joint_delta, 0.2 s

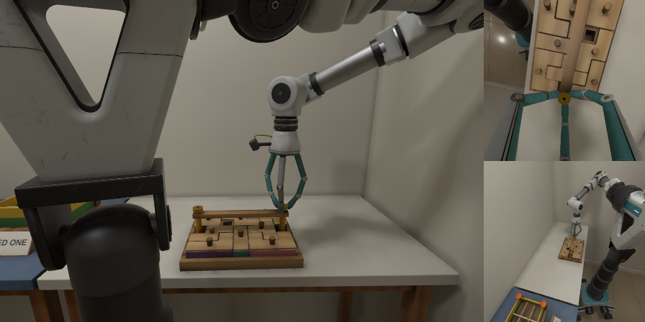R joints 41 99 -69 134 -105 65 -105, 232 -361 112, 0 1 -100, 82 -58 0, 21, tips 0 -17 199, 15 9 199, -13 10 199. Torso joints 500. Base. Camera -301 -80 382, 93 -29 -24, -30 -95 -1

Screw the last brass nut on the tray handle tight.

R504497500501500507832485t500512496i485490494m512490495 B500500500
